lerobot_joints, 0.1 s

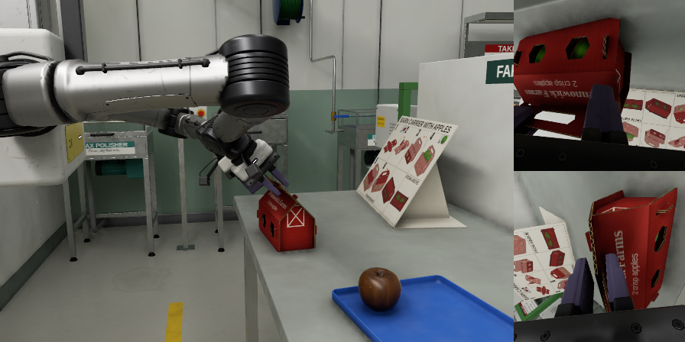R joints 96 24 -111 119 40 -80 17, 518 -48 996, 71 0 -71, -71 0 -71, 18. L joints 72 43 -88 124 41 -64 57, 496 87 967, 54 -35 -77, 53 85 -1, 0. Torso joints 344. Base. Camera 247 -994 1209, 22 96 -18, 97 -23 -2
{"right_j1.pos": 95.6, "right_j2.pos": 23.5, "right_j3.pos": -110.8, "right_j4.pos": 119.3, "right_j5.pos": 40.0, "right_j6.pos": -80.4, "right_j7.pos": 17.1, "right_grip.pos": 19, "left_j1.pos": 72.3, "left_j2.pos": 42.5, "left_j3.pos": -87.6, "left_j4.pos": 124.0, "left_j5.pos": 41.3, "left_j6.pos": -64.4, "left_j7.pos": 57.2, "left_grip.pos": 0, "t1.pos": 343.6, "forward.pos": 0.0, "left.pos": 0.0, "turn_left.pos": 0.0}

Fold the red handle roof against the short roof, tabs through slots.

{"right_j1.pos": 99.1, "right_j2.pos": 26.2, "right_j3.pos": -110.1, "right_j4.pos": 125.7, "right_j5.pos": 42.7, "right_j6.pos": -83.1, "right_j7.pos": 18.5, "right_grip.pos": 61, "left_j1.pos": 74.0, "left_j2.pos": 49.3, "left_j3.pos": -86.7, "left_j4.pos": 131.4, "left_j5.pos": 43.9, "left_j6.pos": -65.4, "left_j7.pos": 57.1, "left_grip.pos": 43, "t1.pos": 342.2, "forward.pos": 0.0, "left.pos": 0.0, "turn_left.pos": 0.0}
